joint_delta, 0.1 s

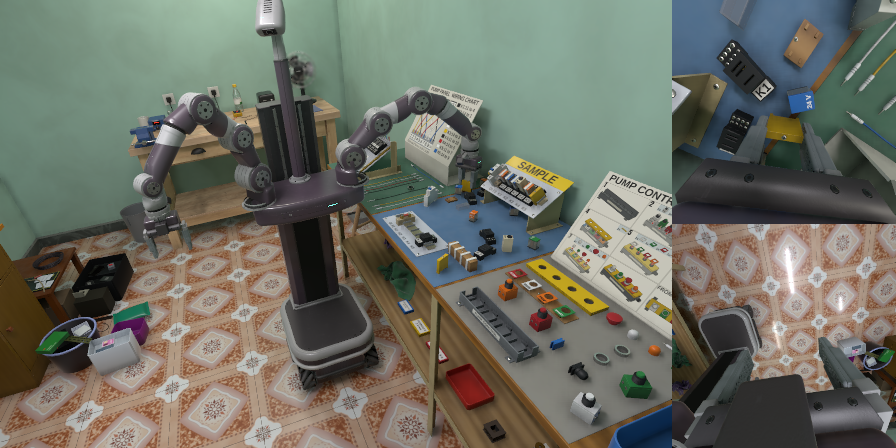R joints 60 12 17 106 0 45 -60, 240 -496 141, 0 0 -100, 0 -100 0, 94. L joints 82 46 12 74 0 48 29, 125 677 42, 0 0 -100, -93 -37 0, 45. Torso joints 633. Base. Camera 1386 -256 776, -83 22 -51, 31 94 -10

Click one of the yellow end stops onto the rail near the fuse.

L500496499501500504503490 B500500500
